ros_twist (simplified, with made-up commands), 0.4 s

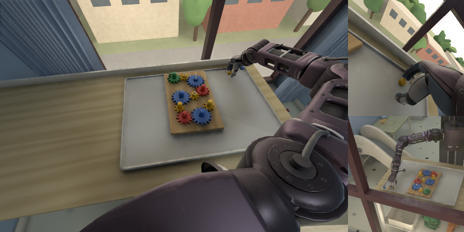R 489 -528 32, 0 0 -100, 91 -41 0, 40, tips 13 13 104, 20 65 105, 6 66 105, -8 34 55, -18 33 50. Base. Camera 112 -31 495, 47 -21 -86, -41 -91 0

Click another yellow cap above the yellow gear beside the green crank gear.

twist: {linear: {x: 0.025, y: -0.014, z: -0.016}, angular: {x: 0.00, y: 0.00, z: 0.00}}
gripper: {position: 0.026}
thumb: {thumb_x: 0.000, thumb_y: 0.005, thumb_z: 0.000}
index: {index_x: 0.000, index_y: -0.010, index_z: 0.000}
middle: {middle_x: 0.000, middle_y: -0.012, middle_z: 0.000}
ring: {ring_x: 0.000, ring_y: 0.000, ring_z: 0.000}
little: {little_x: 0.000, little_y: 0.000, little_z: 0.000}
cmd_vel: {linear: {x: 0.000, y: 0.000}, angular: {z: 0.000}}
